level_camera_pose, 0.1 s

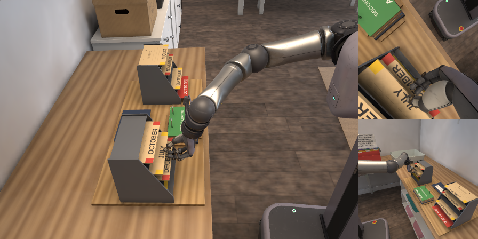R -71 665 650, -86 50 4, 50 87 -2, 10, tips 12 28 104, 20 50 106, 5 51 105, -9 34 55. Base. Camera 1561, -4 64 77, 100 6 0
R482666413414550504550587498010t500500500i500500500m500500500r500500500 B500500500

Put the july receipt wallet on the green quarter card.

R479666413413550504550587498010m499499500
